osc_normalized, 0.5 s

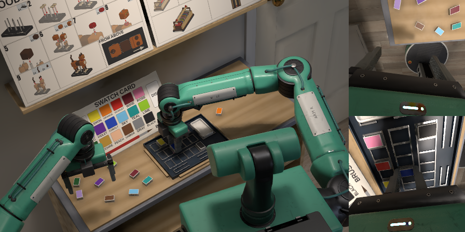R 567 52 31, 0 1 -100, -97 -26 0, 29. L 400 341 168, 0 0 -100, 0 -100 0, 110. Base. Camera -605 333 1331, 70 -17 -70, -32 -95 -8

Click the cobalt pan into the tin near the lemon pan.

[0.005, 0.001, 0.053, -0.004, -0.003, 0.000, 0.20, 0.004, 0.001, -0.002, 0.000, 0.000, 0.000, -1.00, 0.000, 0.000, 0.000]
